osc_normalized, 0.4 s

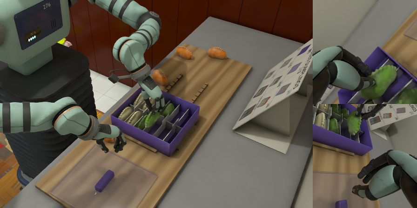R 518 -181 127, 0 0 -100, 62 78 0, 15, tips 13 26 105, 18 53 106, 3 53 105. L 537 8 138, 0 2 -100, -100 6 0, 1, tips 13 -33 105, 18 -47 105, 4 -46 105. Base. Camera 928 -603 842, -38 62 -68, 85 53 1

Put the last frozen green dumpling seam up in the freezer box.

[0.000, 0.000, 0.000, 0.000, 0.000, 0.000, 0.64, 0.000, 0.000, 0.000, 0.000, 0.000, 0.000, 0.000, 0.000, 0.000, 0.003, 0.000, -0.077, 0.006, 0.002, -0.038, 1.00, 0.000, 0.000, 0.000, 0.000, 0.000, 0.000, 0.000, 0.000, 0.000, 0.000, 0.000, 0.000]
